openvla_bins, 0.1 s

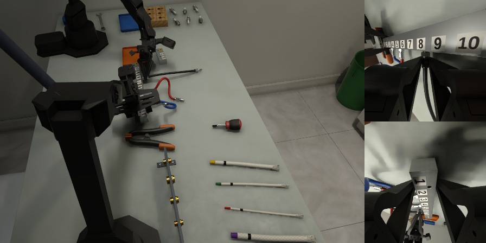R -134 -33 883, 9 25 96, -97 26 2, 30. L -135 -171 994, 3 99 10, 1 -10 99, 10. Camera 672, 0 -65 -76

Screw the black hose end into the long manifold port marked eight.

128 128 128 128 128 128 99 128 128 128 123 128 128 24
